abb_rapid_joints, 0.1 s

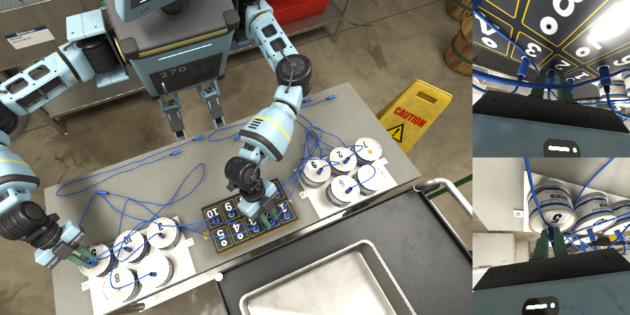R joints 123 70 -108 84 107 -47 -22, 603 -457 81, 51 29 -81, -49 87 0, 12. L joints 118 5 -105 63 64 -76 89, 688 62 74, 52 23 -82, -40 92 0, 22. Torso joints 430. Base. Camera 825 -92 876, -41 15 -90, 37 93 -1
T_ROB_R: MoveAbsJ [122.7,70.3,-107.6,83.9,107.1,-47.2,-22.3], vmax, fine, tool0;
T_ROB_R: g_MoveTo 11.6;
T_ROB_L: MoveAbsJ [117.8,4.8,-104.8,63.2,64.4,-75.6,88.7], vmax, fine, tool0;
T_ROB_L: g_MoveTo 21.5;
Set_torso [430.0];
Set_base [0.0,0.0,0.0];

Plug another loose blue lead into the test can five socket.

T_ROB_R: MoveAbsJ [122.7,69.8,-107.5,83.7,106.3,-48.5,-21.3], vmax, fine, tool0;
T_ROB_R: g_MoveTo 0.0;
T_ROB_L: MoveAbsJ [117.6,4.7,-104.9,63.0,64.4,-75.4,88.7], vmax, fine, tool0;
Set_torso [431.7];
Set_base [0.0,-0.2,0.0];
